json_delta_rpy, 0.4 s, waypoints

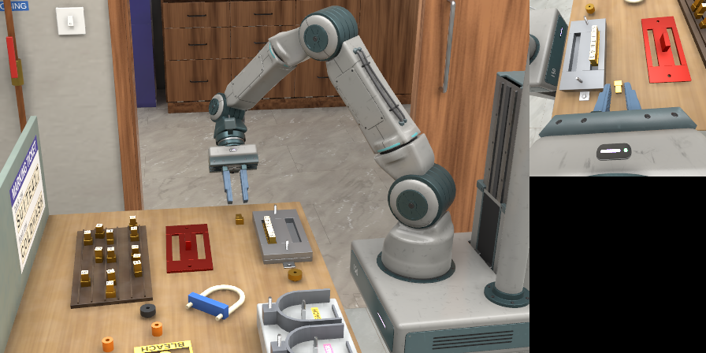R 420 -189 52, -2 71 -71, 100 3 -1, 24. Base. Camera 578 1313 737, -13 -91 -39, -99 14 0

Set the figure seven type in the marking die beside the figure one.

{"arm": {"position": {"x": -0.7, "y": 8.0, "z": -36.4}, "rotation": {"roll": 0.0, "pitch": 0.0, "yaw": -0.7}}}
